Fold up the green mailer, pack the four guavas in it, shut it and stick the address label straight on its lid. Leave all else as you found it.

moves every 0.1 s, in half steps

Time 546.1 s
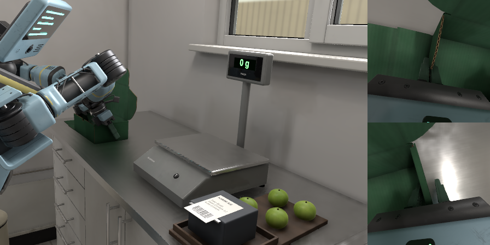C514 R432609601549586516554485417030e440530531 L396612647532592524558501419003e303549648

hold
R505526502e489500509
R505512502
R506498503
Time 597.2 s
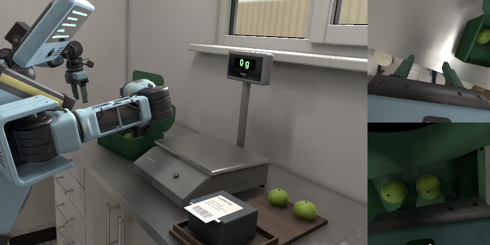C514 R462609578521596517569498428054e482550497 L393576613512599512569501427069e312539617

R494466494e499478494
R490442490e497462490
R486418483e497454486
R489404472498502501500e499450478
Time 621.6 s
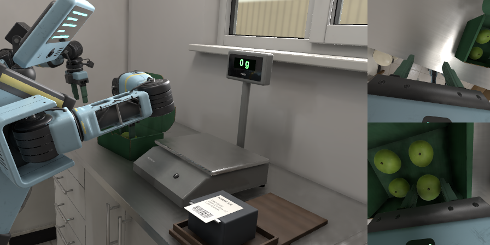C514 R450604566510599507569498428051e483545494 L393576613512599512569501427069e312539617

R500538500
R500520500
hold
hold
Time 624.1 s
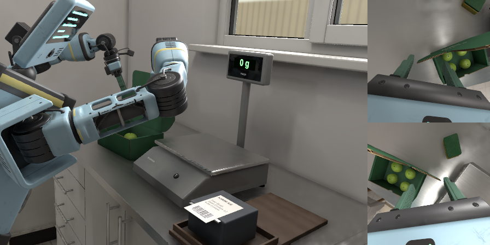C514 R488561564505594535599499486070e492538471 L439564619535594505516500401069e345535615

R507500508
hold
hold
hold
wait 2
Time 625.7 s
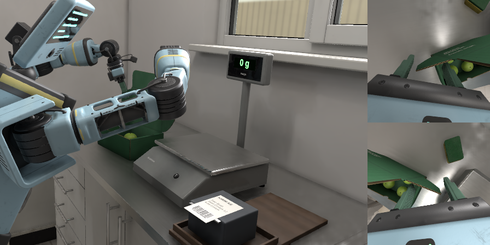C514 R489569569505594534599500487070e492541475 L442571620534594504517498401069e348537616

hold
L500500500
R500500500
hold
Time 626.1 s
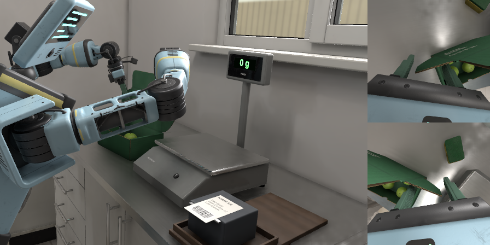C514 R489570569505594534599499487070e492542476 L442572620534594504516498401069e348538616

hold
R494500494500500500460 L493498492500500500460
R489498488500500500460 L485498485500500500460
R480496484500500500460 L481496478500500500460
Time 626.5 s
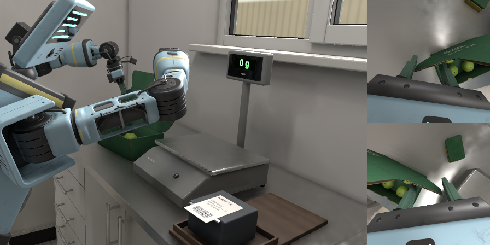C514 R488570568505594534599499487054e492541474 L441572619534594504516498401047e346537616

R471496482500500500460 L481496470500500500460
R469496485499498503460 L488496466500500500490
R473496492 L492496470500500500490
R484498495500502500500 L496498480500498500494
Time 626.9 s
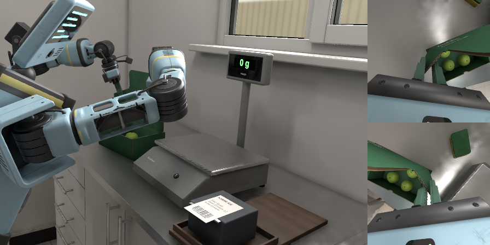C514 R482569565504594534599500488005e493541472 L437571612534594504516498401012e343537617

R488498500500504500500 L500500488500496500488
R493498499500516500500 L500500496501484502500
R491498500501528502500 L501498493501472502500
R489498501501532502500e494484501 L501498490500468500500
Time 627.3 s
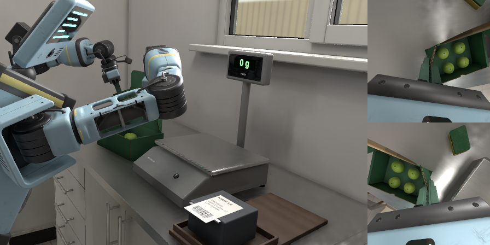C514 R480569565508594532598498481002e492539474 L438571610533594507523499403003e344535616

R490498503501532502500e491480505 L502498492500468500500
R495498503501520502500e495490503 L502498495500480500500
hold
hold
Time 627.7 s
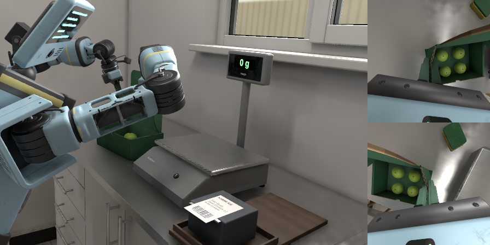C514 R478569565513594531593498464002e490537475 L438571608531594513539500408003e346533615

hold
R492498502503516498506 L501498497501492497506
R485498506503532496500 L503500494501484497500e502486495
R484498509502536499500 L504500491501476497500
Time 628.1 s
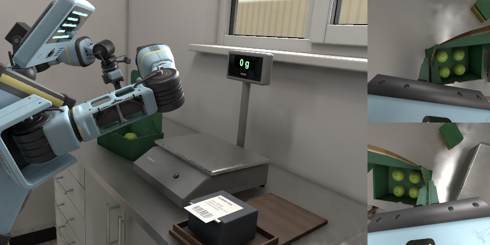C514 R477569566519594530588497453003e489535476 L438571608531594516545500411003e346532614

R486498508502534499500 L506500490500470500500
R488500507500532500500 L508500489500468500500
R489498509500532500500 L509500488500466500500
R488500511500532500500 L509500488500466500500
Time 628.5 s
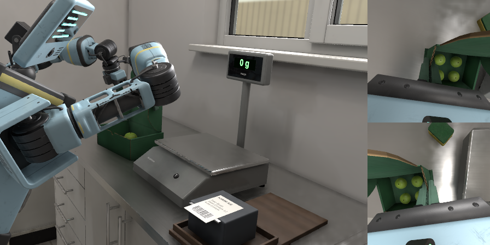C514 R475569567527593525573498432003e486532481 L439571606526594523565500424003e350529612

R489500509501530497500 L508502489502470499500
R486504499509518491500 L499504487508482493500
R481506490516504484500 L490508483516494484500
R479510482522498478500 L483512477522502478500
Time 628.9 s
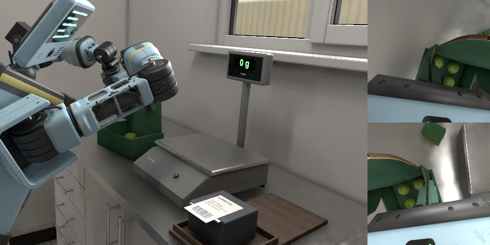C514 R473570567536589527561499421003e485530482 L439572604528590533577500436003e350527611

R478514480523498476500 L482514476524502477500e463492504
R479520482524498473500 L483520477525502475500
R479522482524498473500 L483522477525502475500
R480524484524498473500 L481524478526502476500
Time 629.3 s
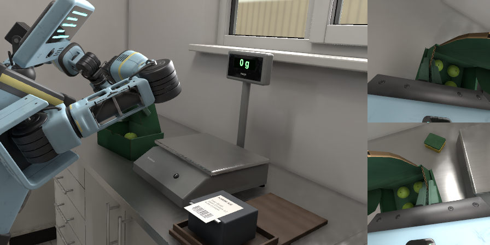C514 R468573563552574543562502421003e486530477 L435575600545575549576497435003e344527612

R482524485524498473500 L484524479526502476500
R485526485522498474500 L486526483524504477500
R486526487520496475500 L487526484523506480500
R489524488516494475500 L489524488521506484500
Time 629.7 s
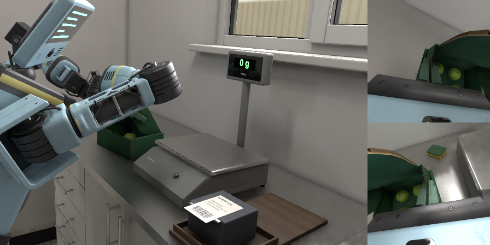C514 R465578560563553556564504423003e487531478 L431580597558555560574495433003e344530614

R492520490511494478500e494500515 L491520489519508489500
R494512494505494488500 L493512492510506494500
hold
hold
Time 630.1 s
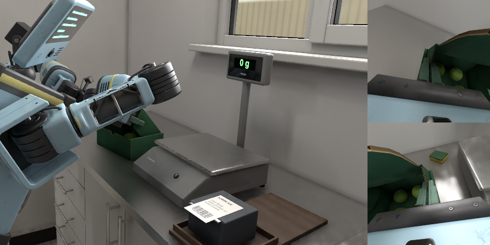C514 R464581559566544561567503426003e486532479 L430582596563546563572497430003e345532614

R498502501497500499500
hold
R498502501497500499521
R497502499
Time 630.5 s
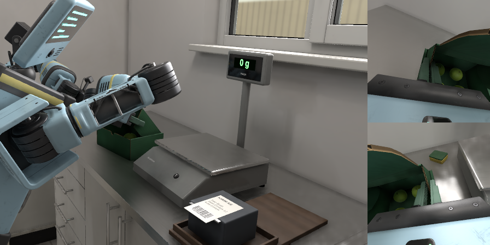C514 R464581559566544561567502425017e486531480 L430582595563546563572496430003e345532614

R498500497495500503500
R490492487490500510500
R483484477485500515500
R478476473482500517500
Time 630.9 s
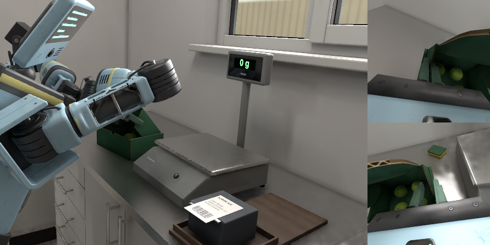C514 R462579556563552557566502425024e486530477 L430582595563546562571497430003e345532614

R480476472482500517500
R504482466488500511500
R530490460494500506500
R543480458492498511500
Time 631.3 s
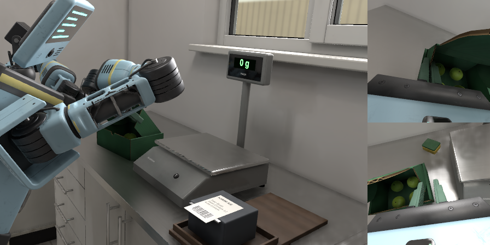C514 R463575548559562552566500425024e488528469 L430582595563546562571497430003e345532614

R539460462483498519500
R519438485473498526500
R494424510467496535500
R480418522461496538500e470462537
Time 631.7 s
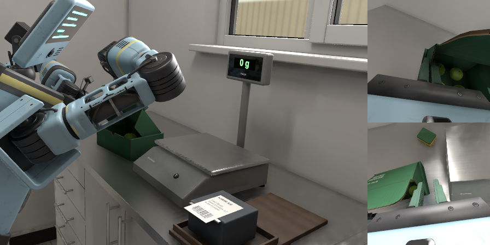C514 R467561545541584536567499426024e489525460 L430582595563546562571497430003e345532614

R474420528461496538500e463462557
R460436543467496532500e457472579
R446458560475498525500e449480593
R436486570482498517500e445490595
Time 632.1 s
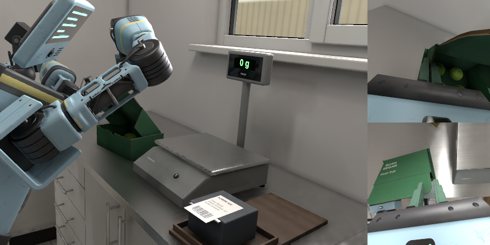C514 R458549554521596517569497428024e480518477 L430582595563546562571497430003e345532614

R434502575488500511500e442496589
R434510575493500508500e441502583
R437510572493500508500e438506578
R448508559494500506500
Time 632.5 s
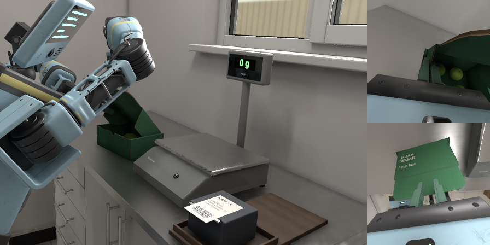C514 R444550570513599509569497428024e466518496 L430582595563546562571497430003e345532614

R462506542497500504500
R480504522
hold
hold
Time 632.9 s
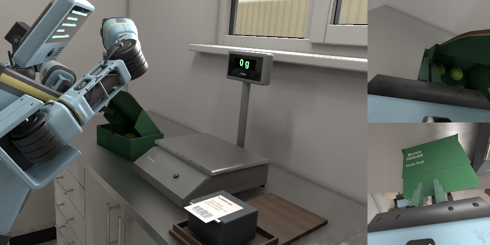C514 R439551576512599507569497428024e461519502 L430582595563546562571497430003e345532614

hold
L500502500498500501521
L497500499496500505500
L486494492490500510500
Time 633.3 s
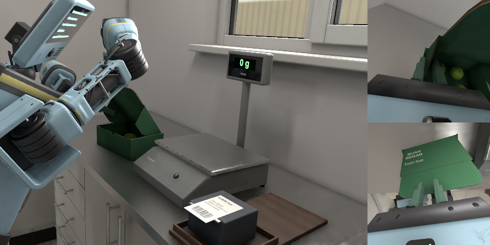C514 R439551576512599508569497428024e461519502 L429582595562549561571497430024e345532614

L477482483484500513500
L474476478482500517500
L473474481483500519500e475494500
L465484508490500510500
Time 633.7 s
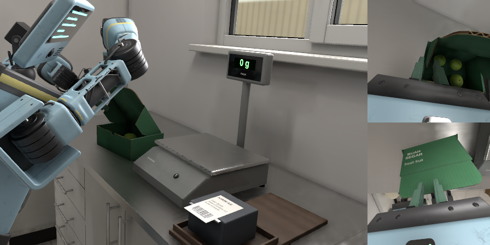C514 R439551576512599508569497428024e461519502 L424578591556562555572498430024e339528614

L457496533493502504500e428536519
L454502541483506498500e402560522
L460510536470512496500
L479514516458518494500
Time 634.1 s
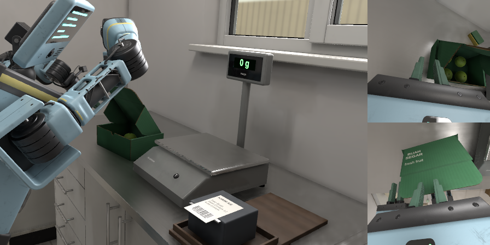C514 R439551576512599508569497428024e461519502 L415579599559570540567485427024e319540618

R500500500 L500516496450520493500
L508516486449520494500
L508514486449522494500
L507512487448522492500
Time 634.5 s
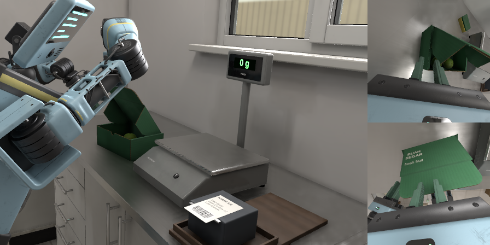C514 R439551576512599508569497428024e461519502 L416582596565576500554454429024e307549618

L507510487448520492500
L506508485448520492500
L506508485448522492500
L506506485448522492500
